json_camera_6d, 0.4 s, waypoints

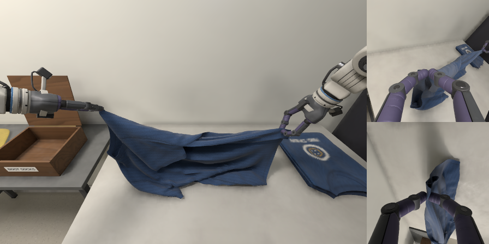R 356 26 545, -22 59 78, -12 78 -62, 0, tips 0 -9 144, 0 7 142. L -269 -42 474, 65 4 76, 76 -2 -65, 0, tips 0 8 148, 0 -7 148. Base. Head 0 35. Camera 590, 0 -81 -58
{"right": {"position": [0.356, 0.026, 0.545], "rotation": [0.967, 0.235, 0.100, -0.125, 0.776, -0.618], "gripper": 0.000, "thumb": [0.000, -0.009, 0.144], "index": [0.000, 0.007, 0.142]}, "left": {"position": [-0.269, -0.042, 0.474], "rotation": [0.007, -0.999, 0.041, 0.764, -0.021, -0.645], "gripper": 0.000, "thumb": [0.000, 0.008, 0.148], "index": [0.000, -0.007, 0.148]}, "base": [0.000, 0.000, 0.000], "head": [0.000, 0.619]}

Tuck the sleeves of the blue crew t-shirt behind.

{"right": {"position": [0.346, 0.069, 0.589], "rotation": [0.975, 0.207, 0.085, -0.109, 0.773, -0.625], "gripper": 0.000, "thumb": [0.000, 0.016, 0.128], "index": [0.000, -0.026, 0.120]}, "left": {"position": [-0.263, -0.042, 0.484], "rotation": [0.002, -0.999, 0.044, 0.756, -0.027, -0.655], "gripper": 0.000, "thumb": [0.000, -0.027, 0.125], "index": [0.000, 0.039, 0.111]}, "base": [0.000, 0.000, 0.000], "head": [0.000, 0.619]}
